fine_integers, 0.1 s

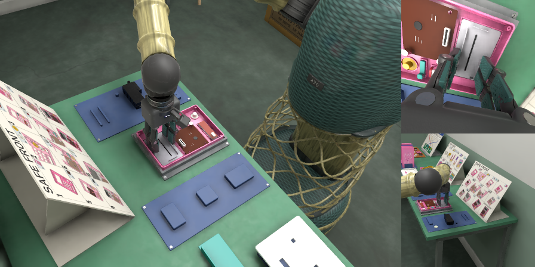R 693 -103 33, 0 -1 -100, 100 -2 0, 38. Camera 1017 394 799, -43 -46 -78, -79 60 8
69337,-10347,3271,22431,21920,-43,3752

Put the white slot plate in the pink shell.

69359,-10380,3141,22434,21934,-45,5252
